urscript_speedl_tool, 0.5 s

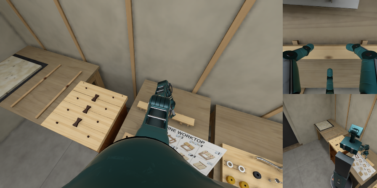R 181 807 413, 0 100 0, -62 0 78, 100, tips 0 -58 153, 51 29 153, -51 29 153. Base. Camera 891, 0 82 58, 100 0 0

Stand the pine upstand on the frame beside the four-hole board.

speedl(in_tool([-0.001, 0.001, 0.087, 0.00, 0.00, 0.00]), a=5)
rq_move(82)
set_thumb([0.000, 0.000, 0.000])
set_index([0.000, 0.000, 0.000])
set_middle([0.000, 0.000, 0.000])
set_base([0.000, 0.000, 0.000])
